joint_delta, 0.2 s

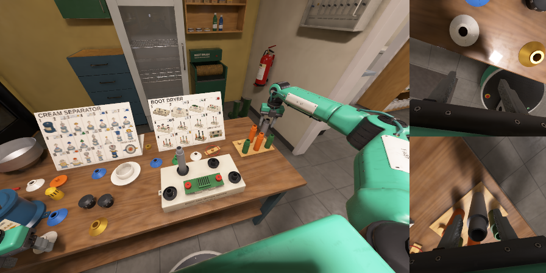R joints 82 59 -83 70 -93 88 -139, 661 -536 132, 1 1 -100, -50 -86 -1, 54. L joints 106 101 -118 135 79 -83 44, 327 452 96, 0 0 -100, 17 -99 0, 74. Torso joints 549. Base. Head -15 42. Camera 134 -22 616, 72 -19 -67, -26 -97 0

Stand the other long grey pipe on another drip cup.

R485497498496498484499500 B500500500
